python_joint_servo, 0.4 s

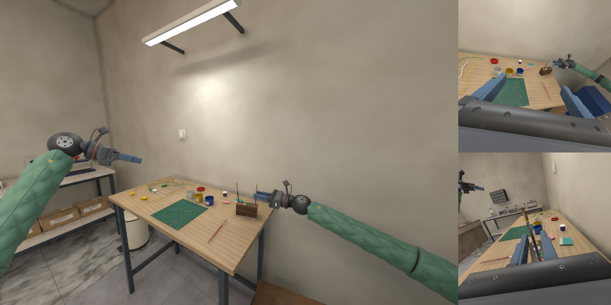R joints 26 69 -23 111 -46 18 -59, 799 -401 132, 72 69 1, 69 -72 0, 24. L joints 63 28 -20 95 -86 81 -15, 857 138 344, 25 -90 -36, -94 -31 13, 110. Torso joints 477. Camera 150 -32 492, 93 -31 -19, -32 -95 0
right.servo_j([0.450, 1.212, -0.403, 1.937, -0.800, 0.316, -1.026])
right.gripper.move(0.024)
left.servo_j([1.106, 0.490, -0.357, 1.661, -1.499, 1.419, -0.269])
left.gripper.move(0.110)
torso.move(0.477)

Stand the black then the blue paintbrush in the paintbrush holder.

right.servo_j([0.310, 1.261, -0.253, 1.967, -0.718, 0.342, -1.073])
right.gripper.move(0.035)
